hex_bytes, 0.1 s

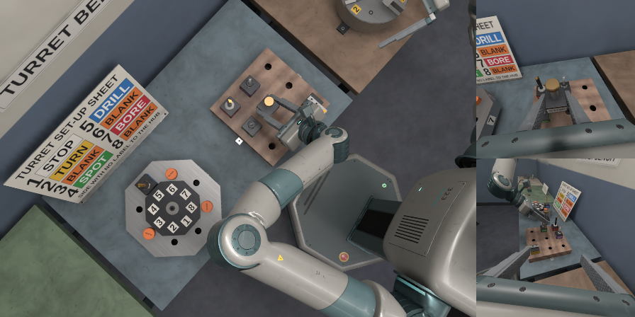R 357 935 423, -75 57 -34, -41 0 91, 128. L 92 1043 218, -55 67 50, 67 0 74, 48. Camera 1221, 1 100 6, 100 -1 0

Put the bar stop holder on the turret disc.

8037FF8048008008000008396D581D800800800B4D
